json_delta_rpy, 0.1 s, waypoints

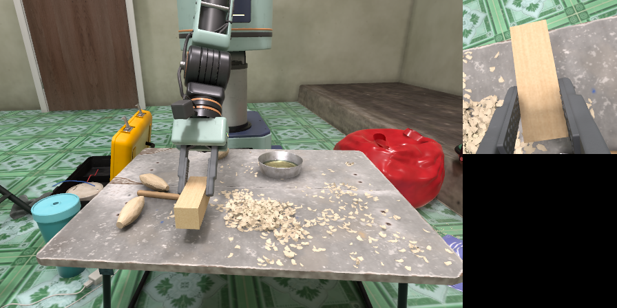R 769 -96 345, 62 -11 -78, -18 -98 0, 33. Camera 1178 -65 576, -93 6 -36, 7 100 -2

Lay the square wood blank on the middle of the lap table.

{"arm": {"position": {"x": -0.2, "y": 0.2, "z": 8.3}, "rotation": {"roll": 0.0, "pitch": 0.0, "yaw": 0.1}, "grip": 0.00}}
